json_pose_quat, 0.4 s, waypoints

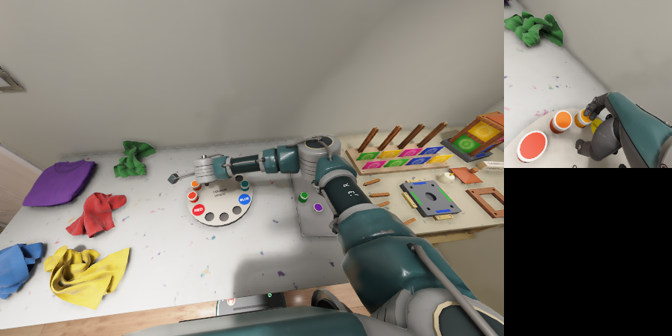R 548 146 59, 5 6 -100, 97 25 6, 44, tips 14 17 124, 23 76 125, 6 75 124, -10 40 66, -22 39 59. Base. Camera 122 -12 654, 61 -6 -79, -11 -99 0
{"arm": {"position": [0.548, 0.146, 0.059], "rotation": [0.001, 0.612, 0.790, 0.039], "gripper": 0.044, "thumb": [0.014, 0.017, 0.124], "index": [0.023, 0.076, 0.125], "middle": [0.006, 0.075, 0.124], "ring": [-0.010, 0.040, 0.066], "little": [-0.022, 0.039, 0.059]}, "base": [0.000, 0.000, 0.000]}

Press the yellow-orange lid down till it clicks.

{"arm": {"position": [0.550, 0.143, 0.074], "rotation": [-0.015, 0.611, 0.791, 0.016], "gripper": 0.050, "thumb": [0.015, 0.017, 0.124], "index": [0.024, 0.081, 0.126], "middle": [0.008, 0.081, 0.128], "little": [-0.021, 0.040, 0.059]}, "base": [0.000, 0.000, 0.001]}
